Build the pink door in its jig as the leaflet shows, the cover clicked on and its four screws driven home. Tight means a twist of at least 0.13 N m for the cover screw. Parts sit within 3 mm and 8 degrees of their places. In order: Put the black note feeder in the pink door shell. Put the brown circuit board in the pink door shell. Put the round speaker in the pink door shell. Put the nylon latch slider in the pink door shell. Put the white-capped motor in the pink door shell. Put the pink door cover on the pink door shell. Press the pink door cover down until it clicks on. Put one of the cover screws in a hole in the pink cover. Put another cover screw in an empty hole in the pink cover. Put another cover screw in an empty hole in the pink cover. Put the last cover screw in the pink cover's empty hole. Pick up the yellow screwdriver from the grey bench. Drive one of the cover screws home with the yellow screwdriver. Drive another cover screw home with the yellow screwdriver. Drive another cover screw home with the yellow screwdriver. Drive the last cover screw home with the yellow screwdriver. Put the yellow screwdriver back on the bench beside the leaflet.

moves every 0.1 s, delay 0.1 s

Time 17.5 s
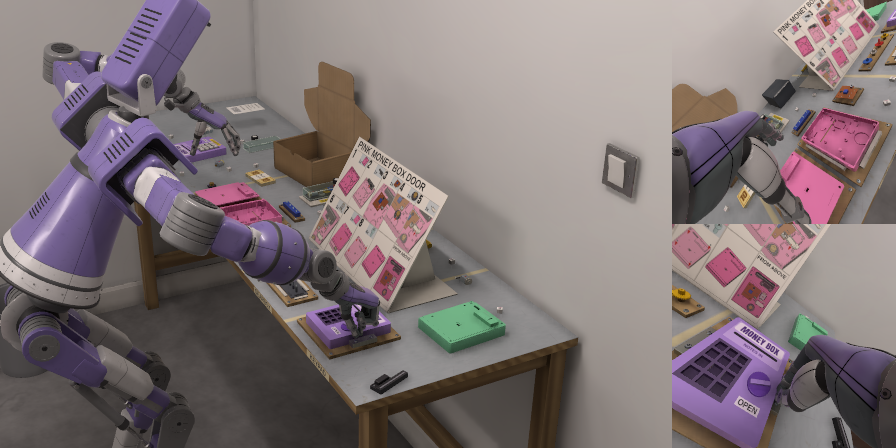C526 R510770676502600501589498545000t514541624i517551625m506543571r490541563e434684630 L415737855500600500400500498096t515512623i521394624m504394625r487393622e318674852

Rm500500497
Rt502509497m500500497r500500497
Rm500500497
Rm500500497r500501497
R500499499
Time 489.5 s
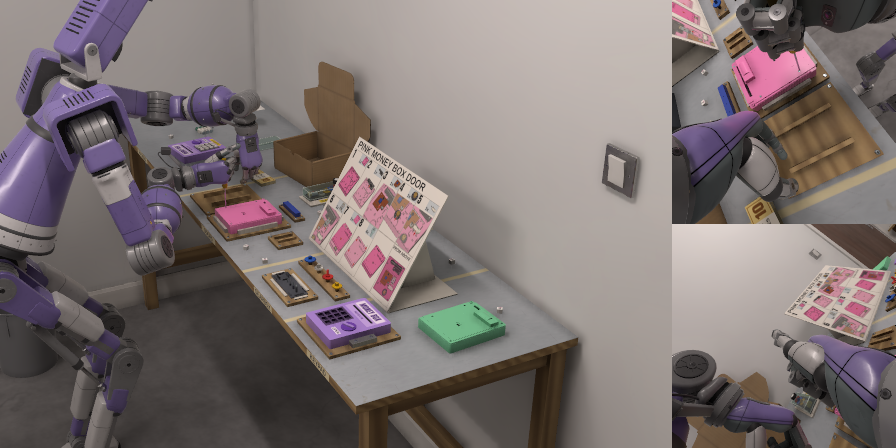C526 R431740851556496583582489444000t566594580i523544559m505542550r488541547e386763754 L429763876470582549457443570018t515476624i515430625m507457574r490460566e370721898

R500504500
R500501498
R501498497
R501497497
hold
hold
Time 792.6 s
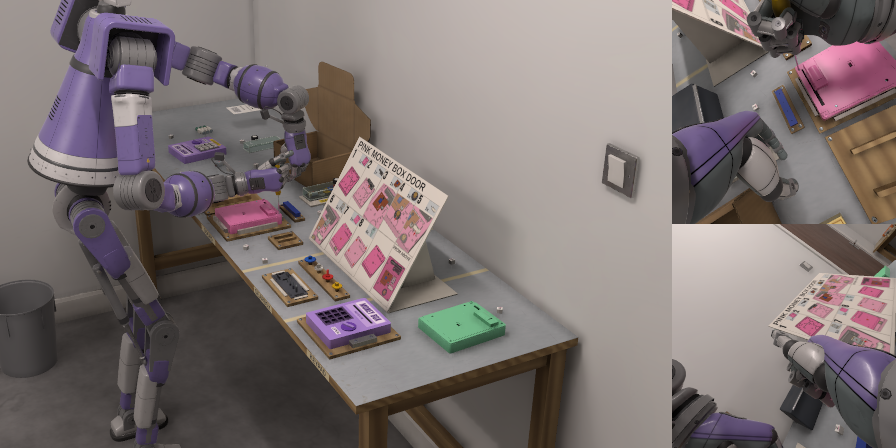C526 R470741838572495569568487428000t567594580i523544559m505542550r488541547e380728766 L463759870468582547454443568018t515476624i515430625m507457574r490460566e405688894

R510503488502536500500e512509552
R505498491502523500500e509504532
R500493496502507499500
R496491502502488499500
R493494509501472499500
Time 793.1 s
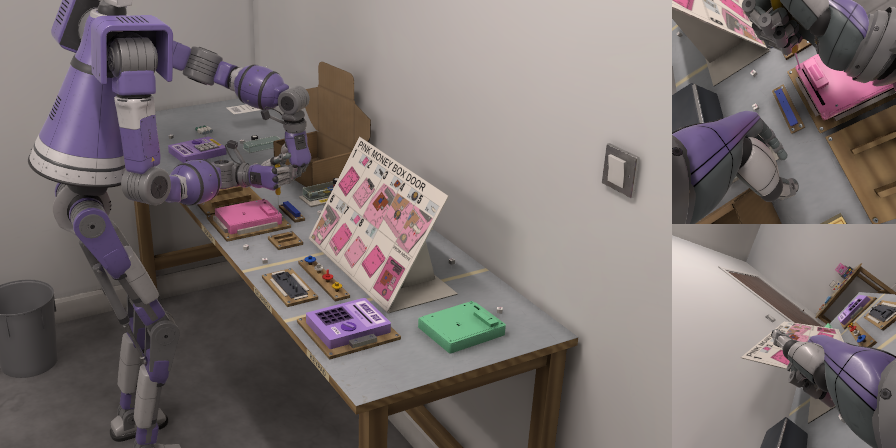C526 R475740832596495529528488405000t567594580i523544559m505542550r488541547e381732785 L463759870468582547454443568018t515476624i515430625m507457574r490460566e405688894

R487498512501457499500
R482499514501445499500e532465414
R478499511500442500500e550451420
R477500507499442500500e562443438
R477501501499443500500e567441459
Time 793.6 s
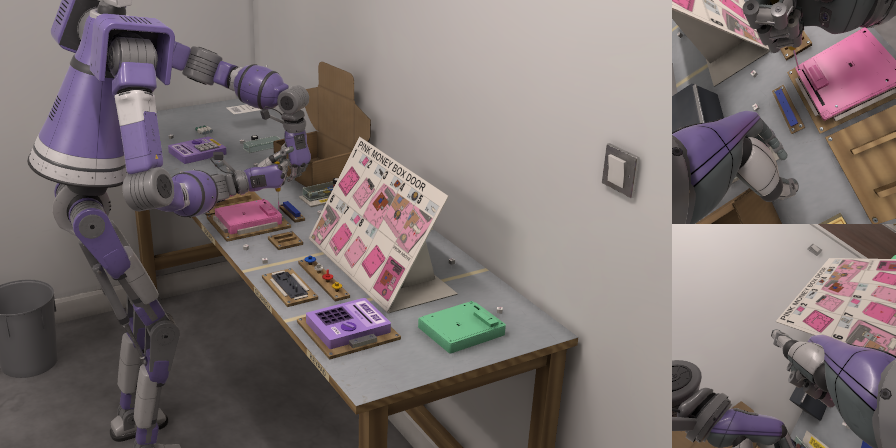C526 R464737841538493592591488461000t567594580i523544559m505542550r488541547e399713745 L463759870468582547454443568018t515476624i515430625m507457574r490460566e405688894

R479502496499445501500
R481501491499446500500
R482501487499445500500
R484502484498446500500
R487501482498448500500
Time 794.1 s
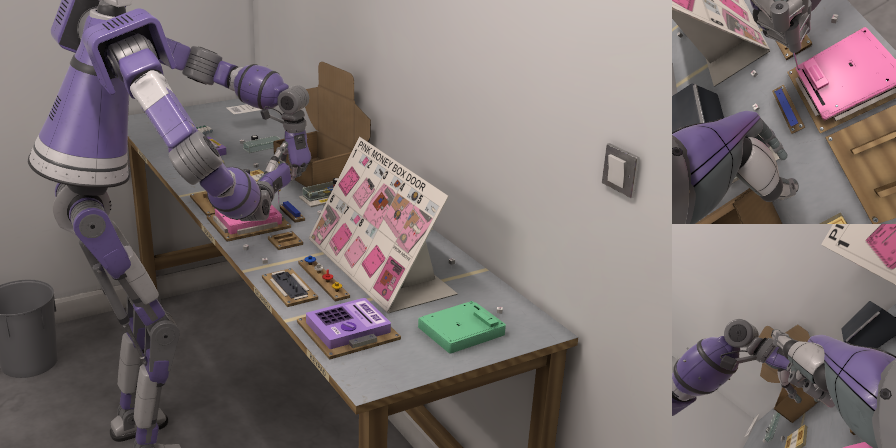C526 R450738838445493584584488553000t567594580i523544559m505542550r488541547e426695746 L463759870468582547454443568018t515476624i515430625m507457574r490460566e405688894

R491501484498456500500
R494500487498466500500
R497501491499475500500
R499503494500483500500
R499503497500490500500
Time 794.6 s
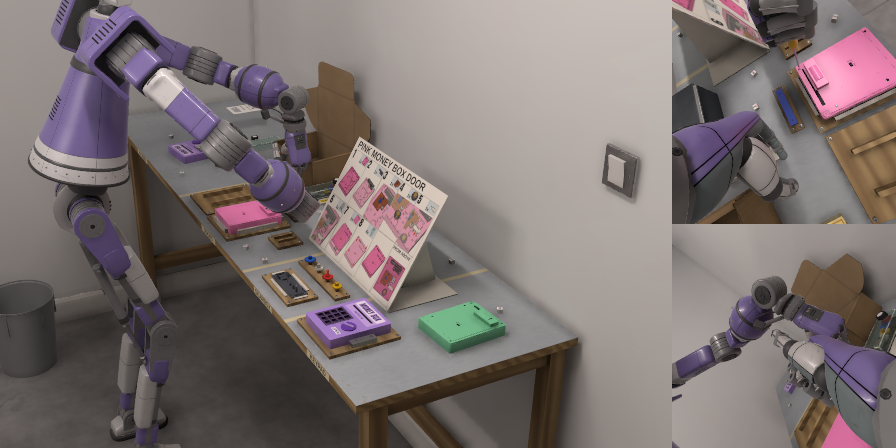C526 R445738829408494538538490592000t567594580i523544559m505542550r488541547e436697761 L463759870468582547454443568018t515476624i515430625m507457574r490460566e405688894

hold
hold
hold
R500502500
R500503500
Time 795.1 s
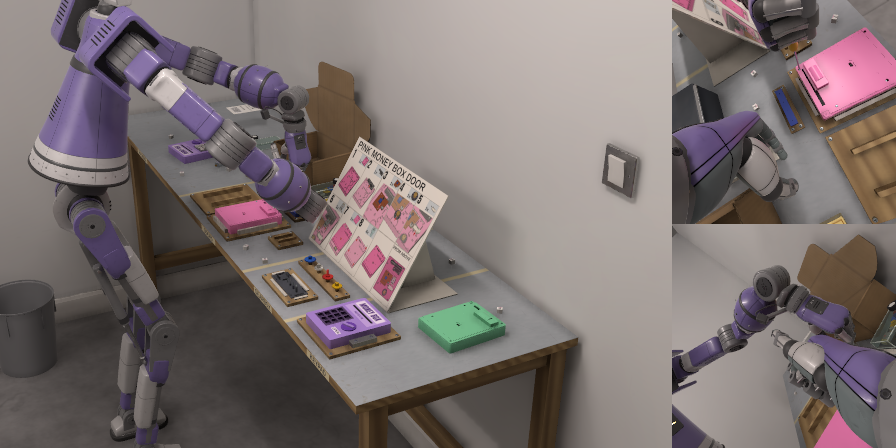C526 R444739828405494530530490595000t567594580i523544559m505542550r488541547e437698765 L463759870468582547454443568018t515476624i515430625m507457574r490460566e405688894

R499506499
R498507499
R498505502500505500500
R499504504500512500500
R501504506500519501500
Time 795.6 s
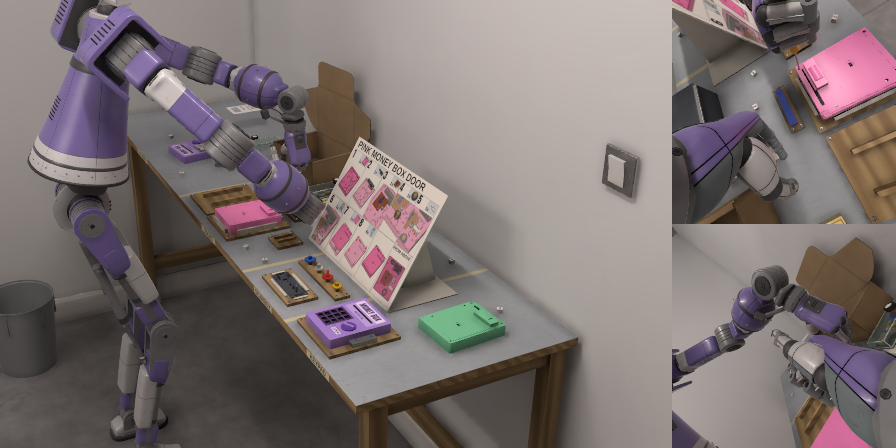C526 R444741829407496537537488592000t567594580i523544559m505542550r488541547e436698762 L463759870468582547454443568018t515476624i515430625m507457574r490460566e405688894

R502503509500524502500
R504503510500528503500
R505503511500531503500
R507504510501532502500
R508504509501532502500e477504479
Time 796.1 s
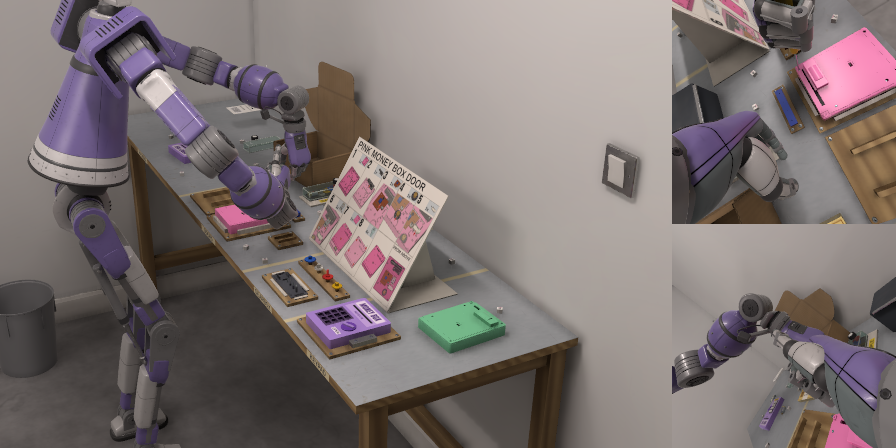C526 R448741836436496576576487563000t567594580i523544559m505542550r488541547e426697747 L463759870468582547454443568018t515476624i515430625m507457574r490460566e405688894

R509504509501533503500e476507483
R510504508501532503500e473513489
R511504506501531502500
R511504505501530502500
R511504504502530502500
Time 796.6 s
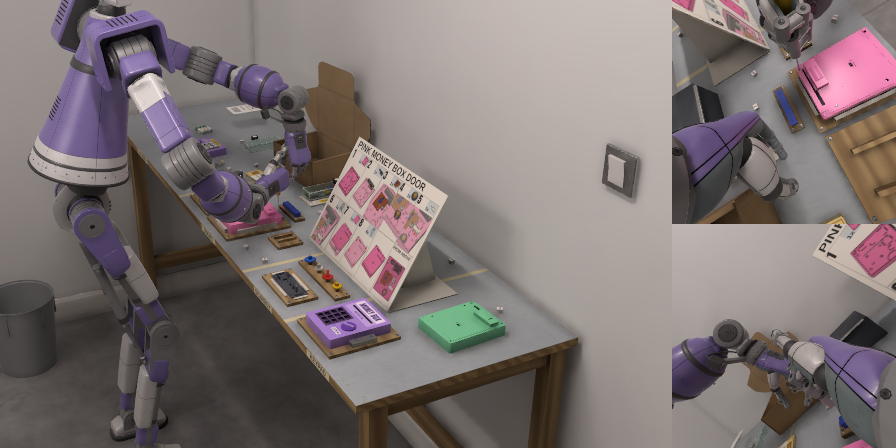C526 R455741841486496599598487513000t567594580i523544559m505542550r488541547e412703741 L463759870468582547454443568018t515476624i515430625m507457574r490460566e405688894

R511504502502530502500
R512504501502531502500
R513504500502532502500
R513504498502533501500e457534533
R513504496502534501500e461532541
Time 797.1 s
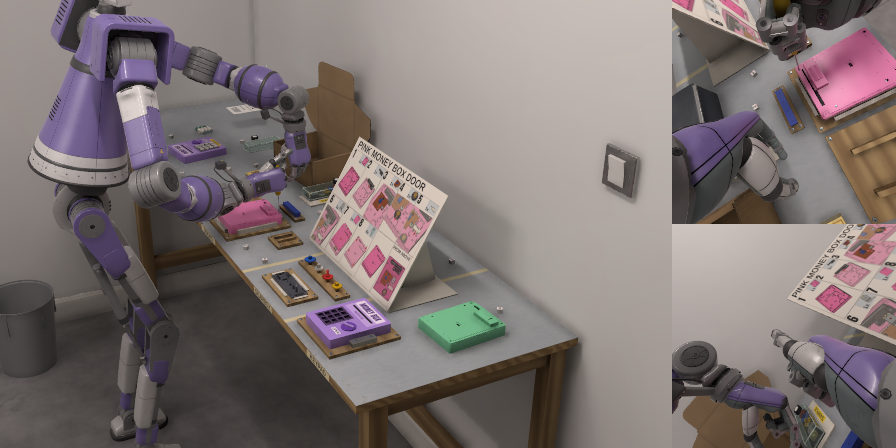C526 R464741841540495592591487460000t567594580i523544559m505542550r488541547e390719750 L463759870468582547454443568018t515476624i515430625m507457574r490460566e405688894

R513504495503536501500e464530550
R513504493503537501500
R512504491502536500500
R511504490502536500500e496516556
R509504490502532500500e513509543
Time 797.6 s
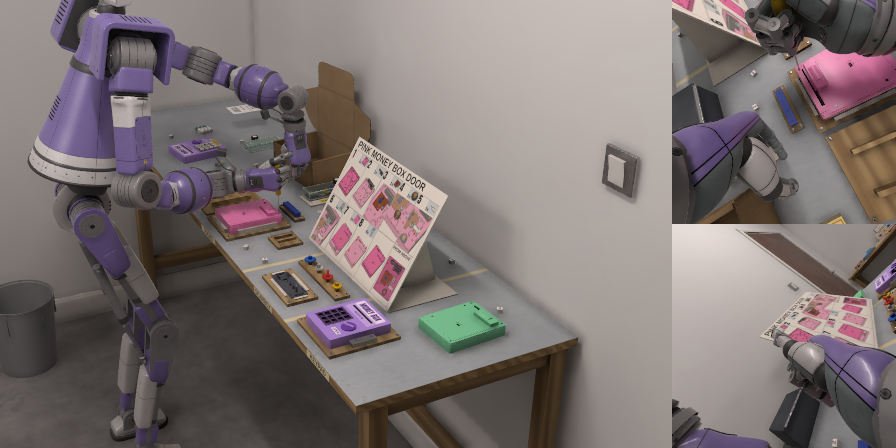C526 R473741836586495550549487414000t567594580i523544559m505542550r488541547e378731777 L463759870468582547454443568018t515476624i515430625m507457574r490460566e405688894

R507504491502527500500e519505533
R504504495502516500500e513502520
hold
hold
hold
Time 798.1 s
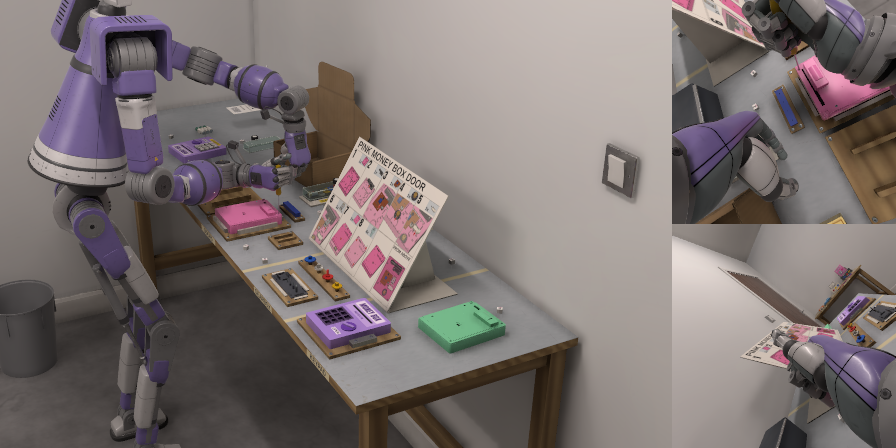C526 R475741832596496528527488405000t567594580i523544559m505542550r488541547e383732785 L463759870468582547454443568018t515476624i515430625m507457574r490460566e405688894

R499497499
R498492498502498498500e504498491
R496491503502486498500e506495471
R493494509501471499500e507489450
R487498512501456500500e515477429
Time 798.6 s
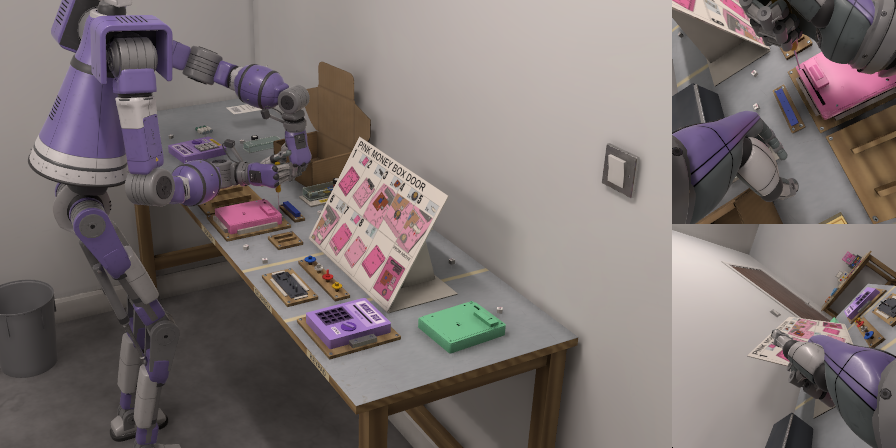C526 R473738835588494547546489412000t567594580i523544559m505542550r488541547e385730773 L463759870468582547454443568018t515476624i515430625m507457574r490460566e405688894

R482498514500446499500e531462420
R478500511500442499500e545451427
R476501507500441500500e555444443
R477501501499444501500e559444463
R479500496499446500500
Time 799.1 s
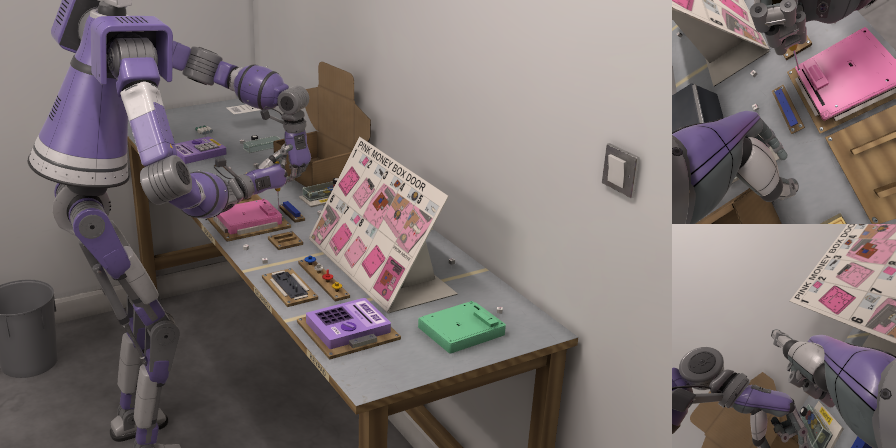C526 R459737842510492599599488490000t567594580i523544559m505542550r488541547e407706742 L463759870468582547454443568018t515476624i515430625m507457574r490460566e405688894

R480502491499445500500
R482501487499445500500
R484501484498446500500
R487502484498450500500
R491501485498455500500
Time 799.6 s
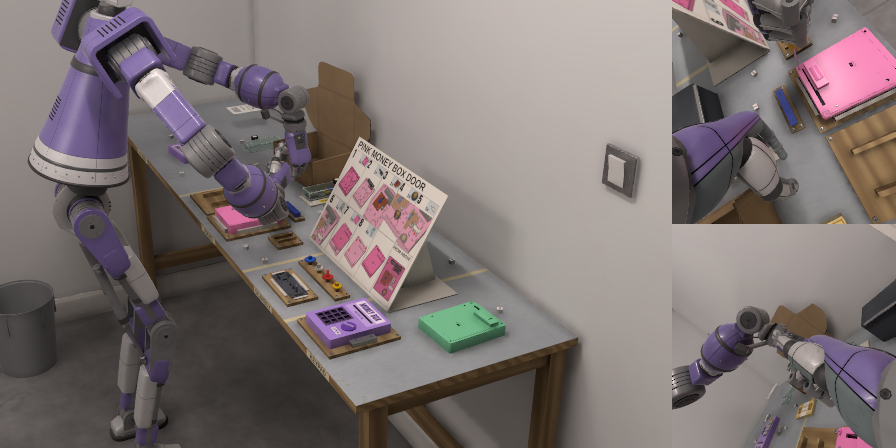C526 R447738834425493566566488574000t567594580i523544559m505542550r488541547e430695750 L463759870468582547454443568018t515476624i515430625m507457574r490460566e405688894

R495500488498465500500
R497501490499475500500
R498503494500483500500
R499503497500490499500
R499502499500495499500
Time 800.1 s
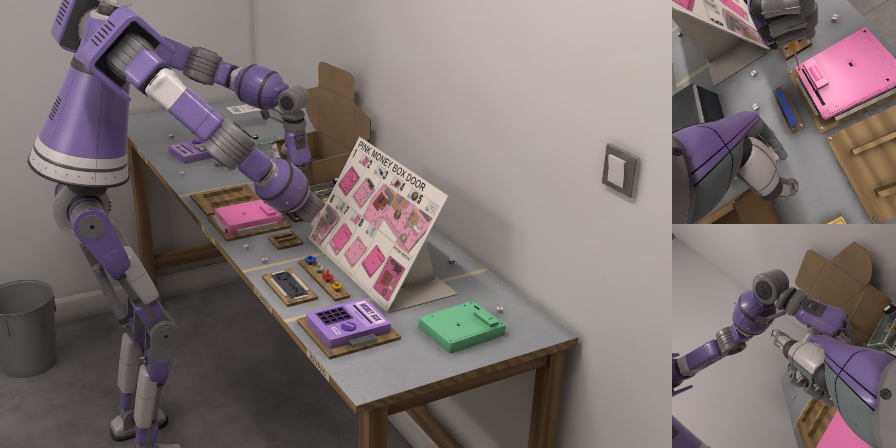C526 R444739828405494531531490594000t567594580i523544559m505542550r488541547e438697764 L463759870468582547454443568018t515476624i515430625m507457574r490460566e405688894

hold
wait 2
R500501500
R500503500
R499506499
R498507499500501500500
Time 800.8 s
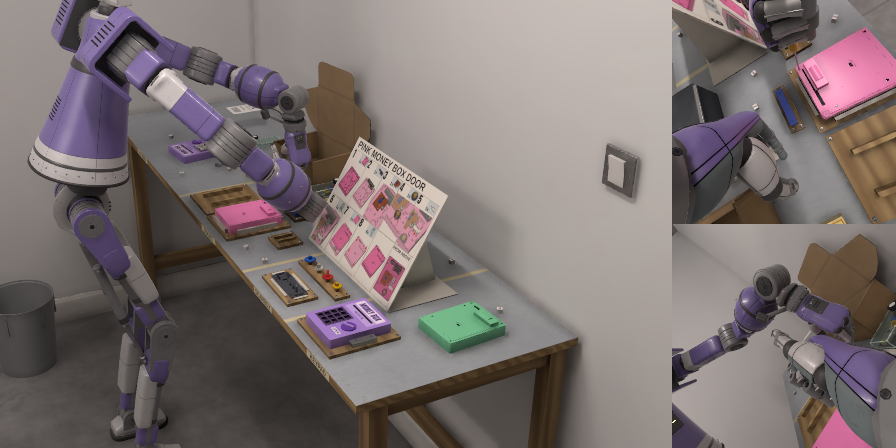C526 R444740828405495529530489595000t567594580i523544559m505542550r488541547e438698766 L463759870468582547454443568018t515476624i515430625m507457574r490460566e405688894

R498505502500506500500
R499504504500512501500
R501503507500519502500
R502503509500524502500
R503504510500528502500
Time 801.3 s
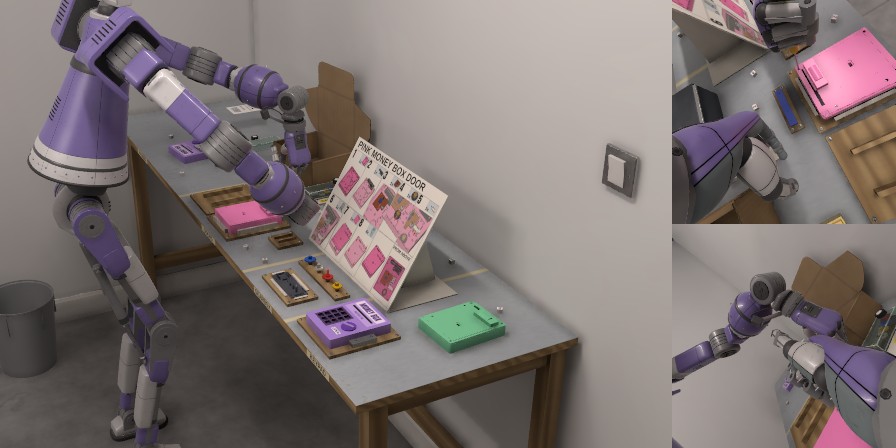C526 R444741830410496544544488589000t567594580i523544559m505542550r488541547e435697759 L463759870468582547454443568018t515476624i515430625m507457574r490460566e405688894

R505504511501531502500e480498474
R507504510501532503500
R508504509501532503500
R509504509501532503500
R509504508501532503500
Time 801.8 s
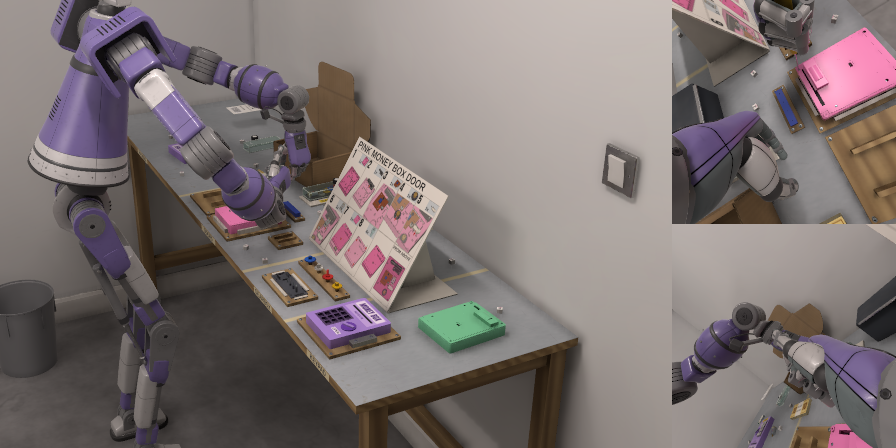C526 R450741838450496586586487549000t567594580i523544559m505542550r488541547e422697744 L463759870468582547454443568018t515476624i515430625m507457574r490460566e405688894

R510504506501532502500
R511504505501530502500
R511504504502529503500
R511504502502530502500
R512504501502531502500
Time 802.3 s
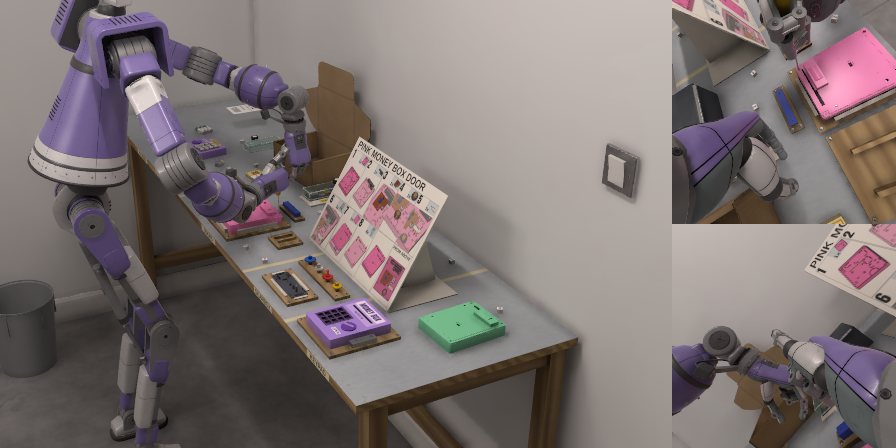C526 R458741842501495600599487498000t567594580i523544559m505542550r488541547e406708742 L463759870468582547454443568018t515476624i515430625m507457574r490460566e405688894

R513504500502532502500e461533522
R513504498502533501500
R513504497502534501500
R513504495502535501500
R513504493503537501500
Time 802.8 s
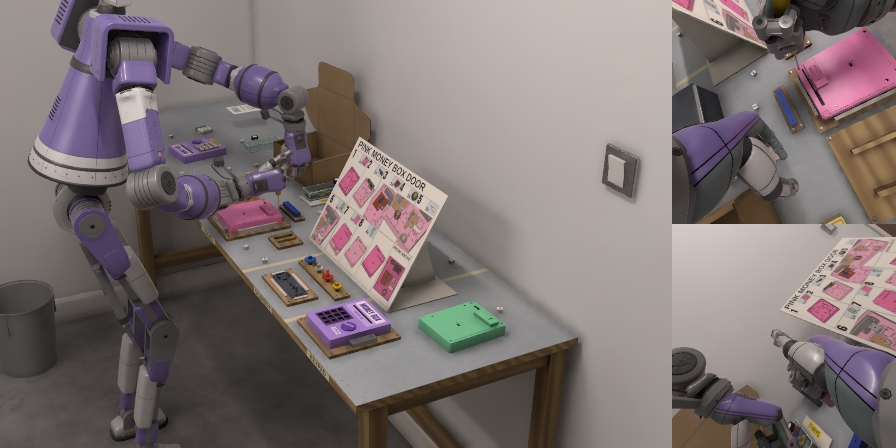C526 R467741840556495583582487444000t567594580i523544559m505542550r488541547e386724758 L463759870468582547454443568018t515476624i515430625m507457574r490460566e405688894

R512504491503537500500
R511504490502537500500e488518560
R509504490502533500500e500512551
R507503491502526500500e504507542
R503498494502516500500e502503525
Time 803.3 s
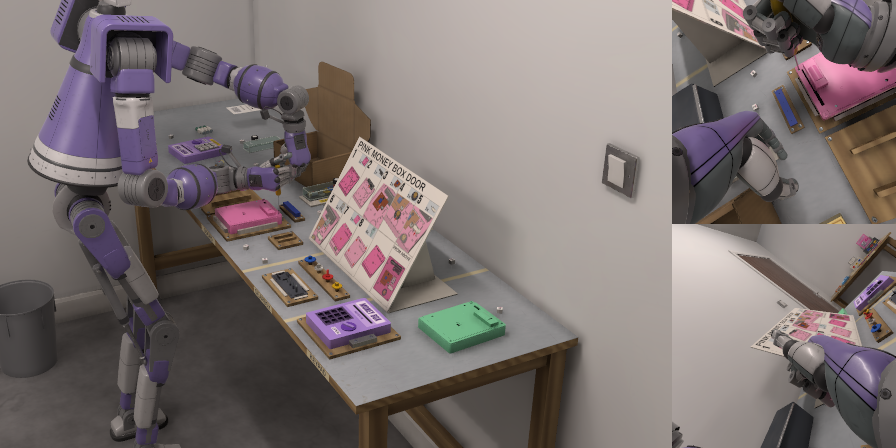C526 R474741834593495536535487407000t567594580i523544559m505542550r488541547e381732784 L463759870468582547454443568018t515476624i515430625m507457574r490460566e405688894

R499493497502504499500
R496490503502487498500
R493493508501471499500
R487497512501456500500
R482499514501445499500e531465416
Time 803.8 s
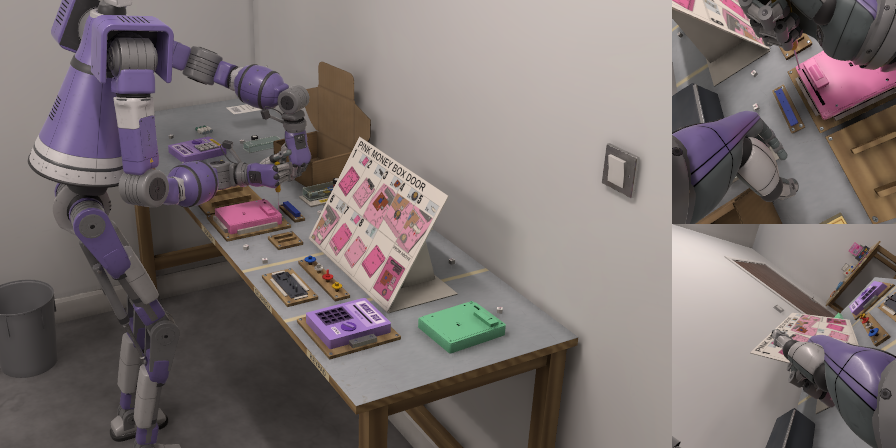C526 R473738835588494546546489412000t567594580i523544559m505542550r488541547e381730776 L463759870468582547454443568018t515476624i515430625m507457574r490460566e405688894

R478500511500442499500e549452422
R476501507499442500500e562444438
R477501501499444501500e566443460
R479501496499446501500e565447481
R481501491499446500500
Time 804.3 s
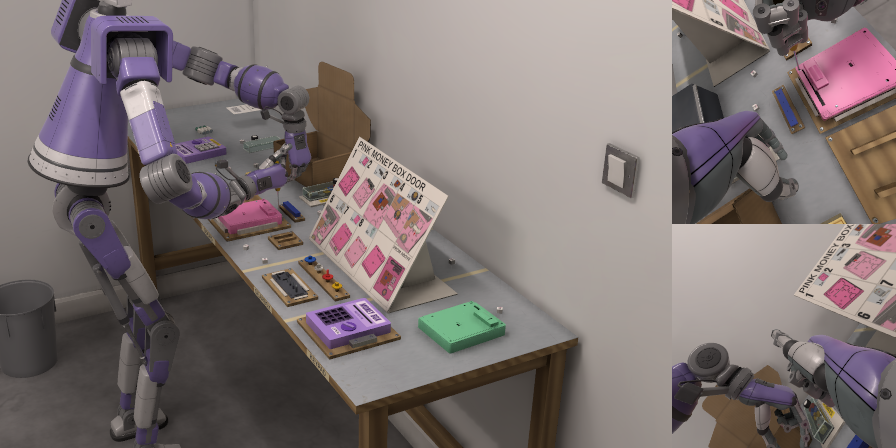C526 R459738842509492599599488490000t567594580i523544559m505542550r488541547e405707742 L463759870468582547454443568018t515476624i515430625m507457574r490460566e405688894

R482501487499445500500
R483502484498445500500
R486502483498448500500
R491501484498455500500
R495500487498466500500
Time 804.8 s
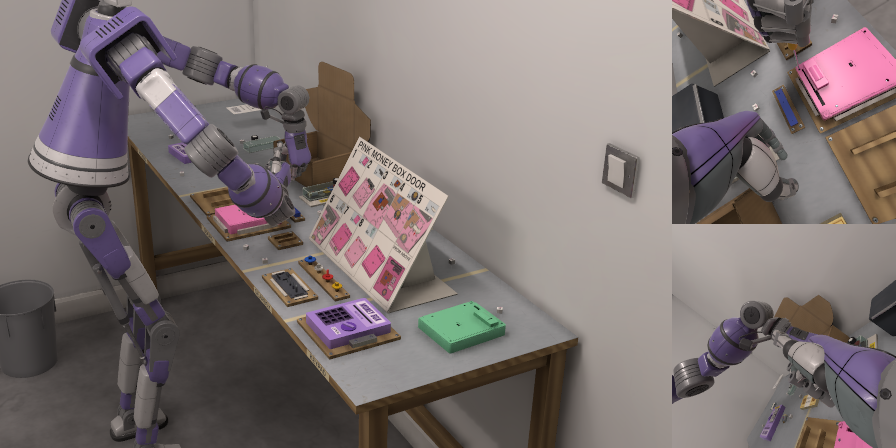C526 R446738833420493560560488579000t567594580i523544559m505542550r488541547e432696754 L463759870468582547454443568018t515476624i515430625m507457574r490460566e405688894

R497501490499475500500
R498503494500483500500
R499503497500490500500
hold
hold
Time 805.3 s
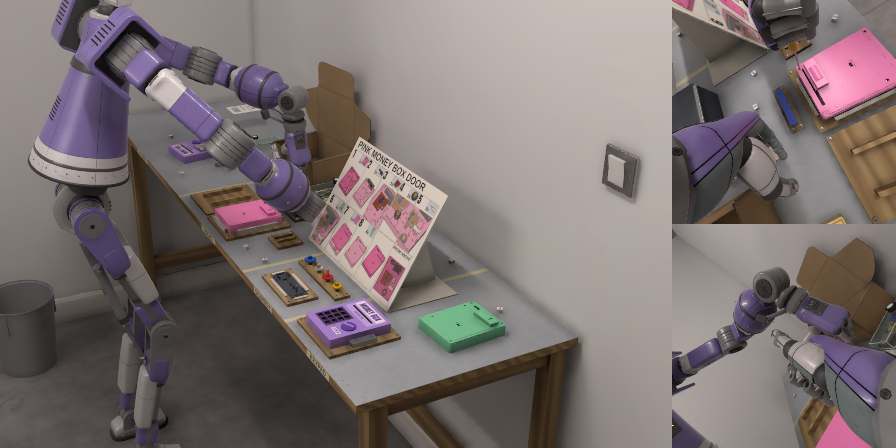C526 R444739828405494530530490595000t567594580i523544559m505542550r488541547e437698765 L463759870468582547454443568018t515476624i515430625m507457574r490460566e405688894

hold
R500502500
R500504500
R499506499
R497507499500501500500
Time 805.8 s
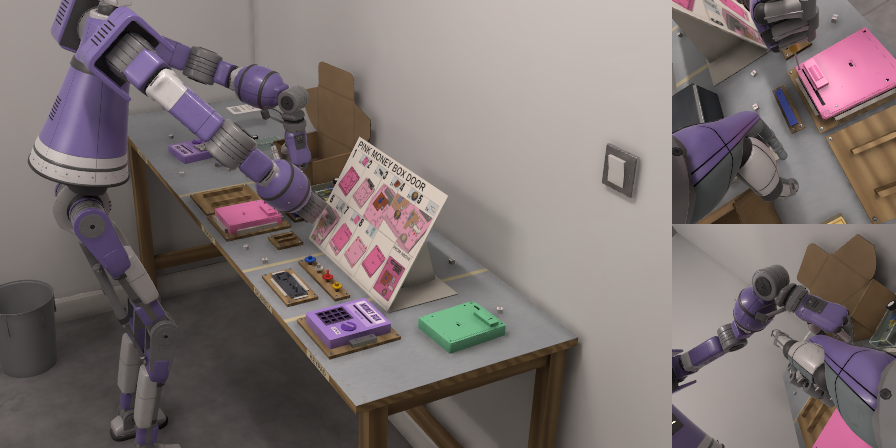C526 R444741828405494530530490595000t567594580i523544559m505542550r488541547e437699766 L463759870468582547454443568018t515476624i515430625m507457574r490460566e405688894

R498505502500506500500
R500504504500512500500
R501504507500518501500
R502503509500524502500
R504503510500529502500
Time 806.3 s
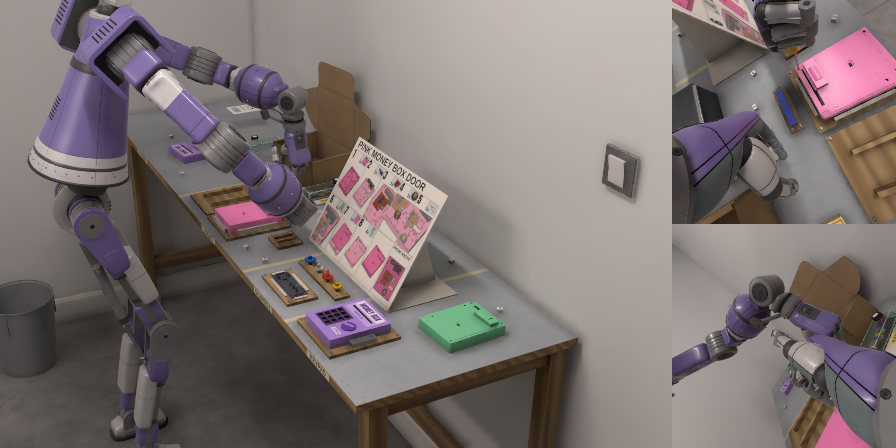C526 R445741832415496552552488585000t567594580i523544559m505542550r488541547e433697756 L463759870468582547454443568018t515476624i515430625m507457574r490460566e405688894

R506503510501531503500
R507503510501531503500
R508504510500532503500
R509504509501533502500
R509504508501532502500e474512489
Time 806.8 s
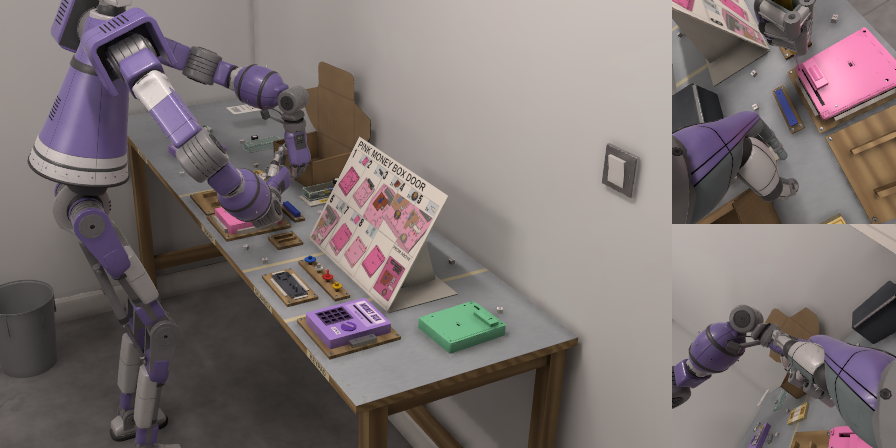C526 R450741838450496586586488549000t567594580i523544559m505542550r488541547e423697745 L463759870468582547454443568018t515476624i515430625m507457574r490460566e405688894

R510504506501531502500
R511504505502530503500
R512504504502530503500
R512504502502530502500
R512504501502532502500
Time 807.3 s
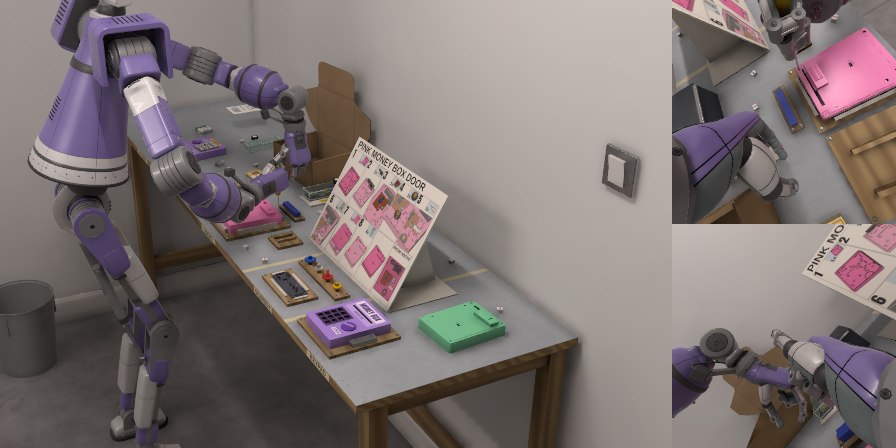C526 R459741842506495600599487494000t567594580i523544559m505542550r488541547e405708743 L463759870468582547454443568018t515476624i515430625m507457574r490460566e405688894

R513504500502533502500
R513504498502534501500
R513504496502534501500e460533541
R513504495502536501500e466530549
R514504493503537500500
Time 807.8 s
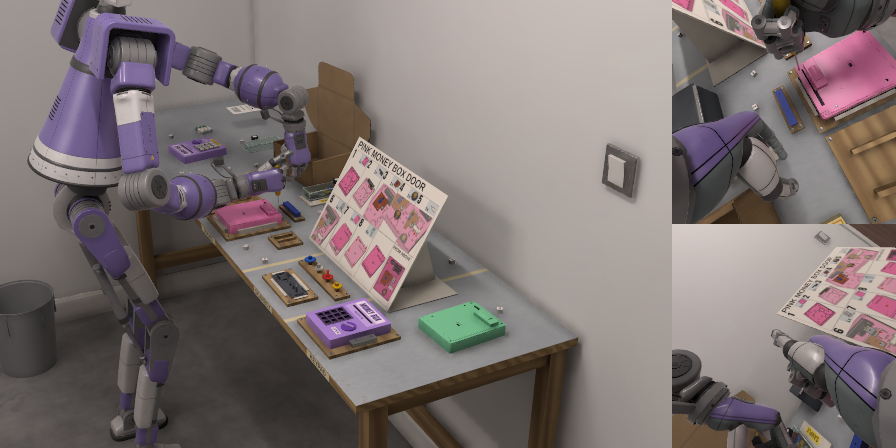C526 R468741840560495580579487439000t567594580i523544559m505542550r488541547e383725759 L463759870468582547454443568018t515476624i515430625m507457574r490460566e405688894

R513504491503538500500
R511504490502536500500e496515556
R509504490502533500500e512509545
R507503491502527500500e519505534
R504498493503517499500e512502520
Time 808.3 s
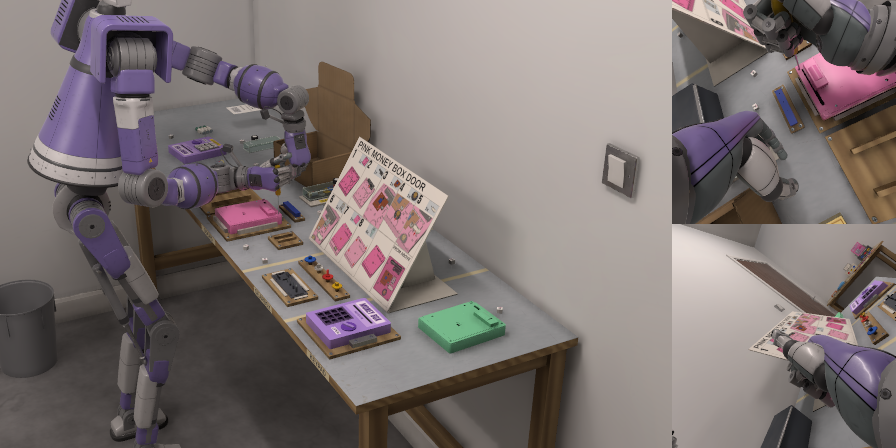C526 R474741834593495537536487408000t567594580i523544559m505542550r488541547e380731780 L463759870468582547454443568018t515476624i515430625m507457574r490460566e405688894

R500492497502505499500e503500502
R496490503502488498500
R493494508501471499500
R487498512501456499500
R482499514500445499500e532463417
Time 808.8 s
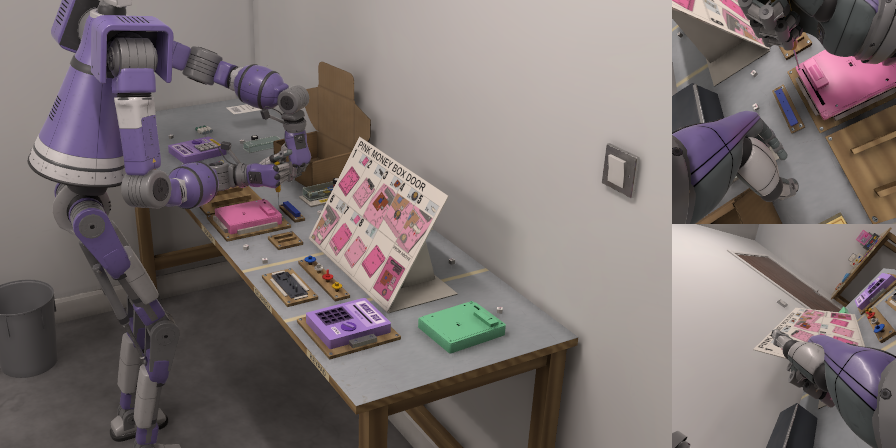C526 R471738837579493562561489421000t567594580i523544559m505542550r488541547e385727766 L463759870468582547454443568018t515476624i515430625m507457574r490460566e405688894

R478499511500442500500e548450424
R477500507499441500500e559443440
R477501501499444500500e562443462
R479502496499447501500
R481500491499446500500
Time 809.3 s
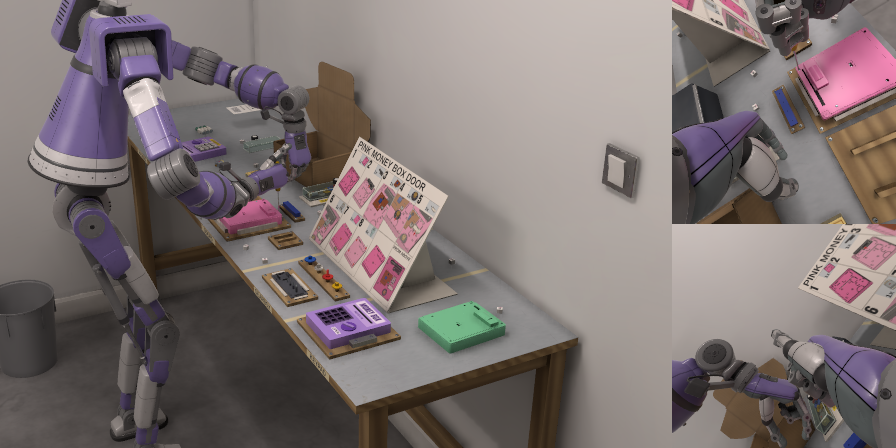C526 R456737841490492599599488509000t567594580i523544559m505542550r488541547e413702741 L463759870468582547454443568018t515476624i515430625m507457574r490460566e405688894

R482501487499445500500
R484502484498446500500
R486502483498448500500
R490501485498457500500
R495500487498465500500
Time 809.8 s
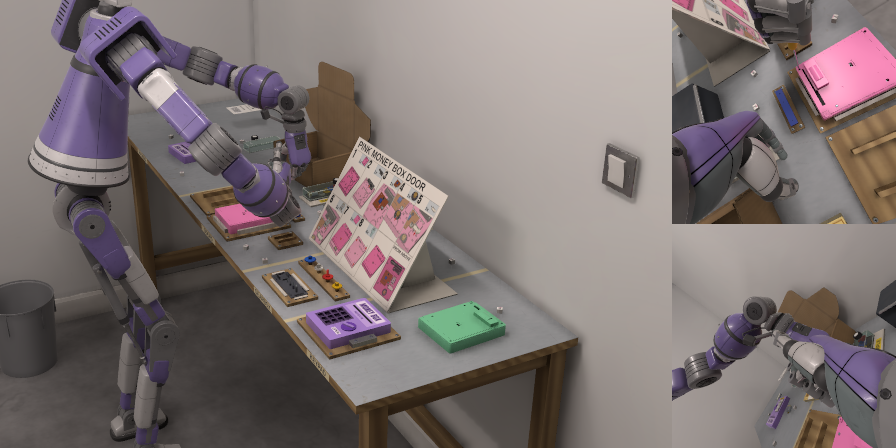C526 R445738832416494554555489583000t567594580i523544559m505542550r488541547e433695754 L463759870468582547454443568018t515476624i515430625m507457574r490460566e405688894

R497501491499475500500
R499502494500483500500
R499503497500490500500
hold
hold
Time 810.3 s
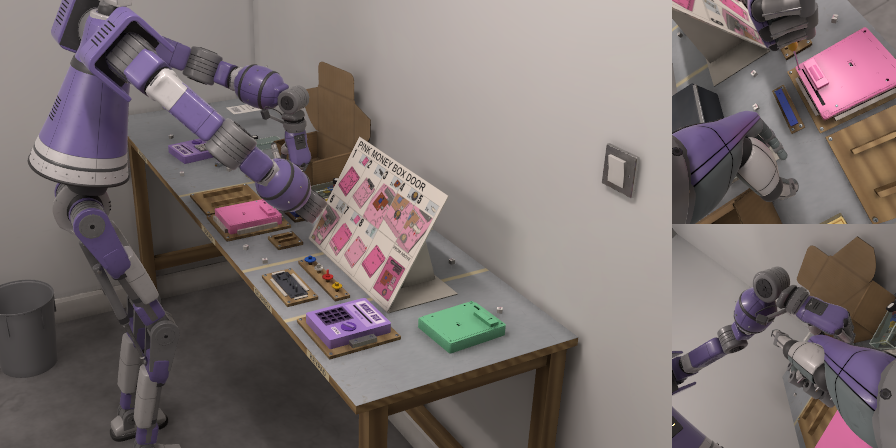C526 R444739828405494530530490595000t567594580i523544559m505542550r488541547e437698765 L463759870468582547454443568018t515476624i515430625m507457574r490460566e405688894

R500500499
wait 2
R500502500
R500504500
R498506500
R497507499500501500500
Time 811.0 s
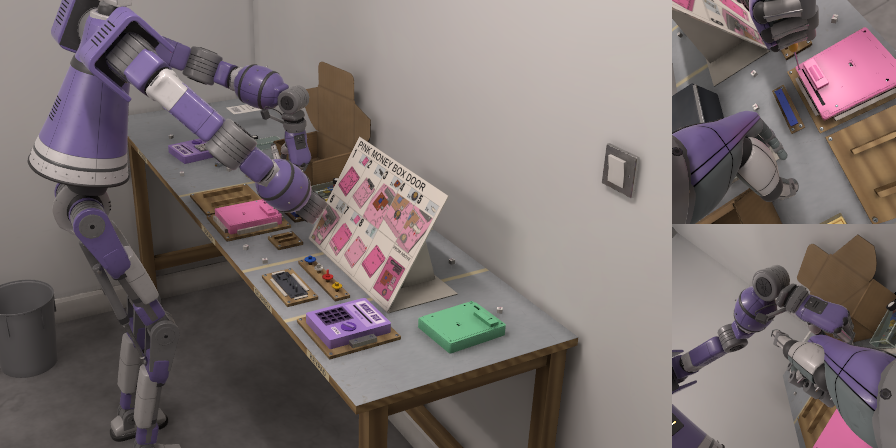C526 R444740828405494530530490595000t567594580i523544559m505542550r488541547e437698765 L463759870468582547454443568018t515476624i515430625m507457574r490460566e405688894

R498505501500506500500
R499505504500511500500
R501504506500517501500
R502504508500523502500
R504504509500526503500
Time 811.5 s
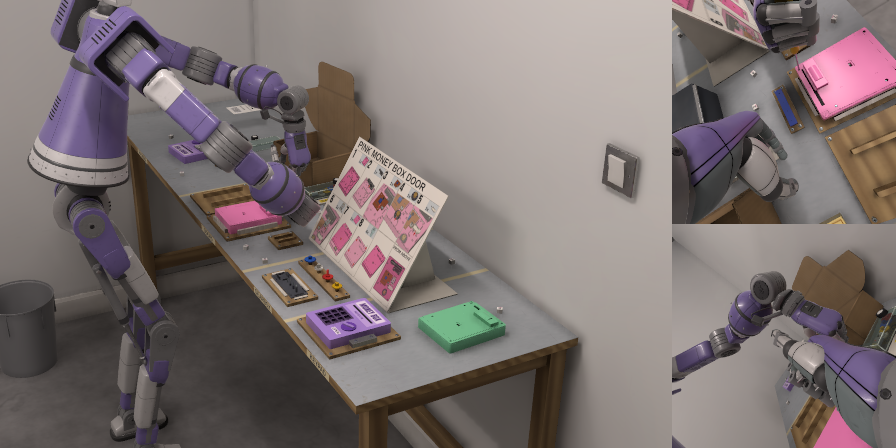C526 R444741831412496547547488587000t567594580i523544559m505542550r488541547e433697756 L463759870468582547454443568018t515476624i515430625m507457574r490460566e405688894

R505504510500529503500
R505505510500529503500
R505505510501530503500e479503481
R507506509501530503500
R508507508501530503500
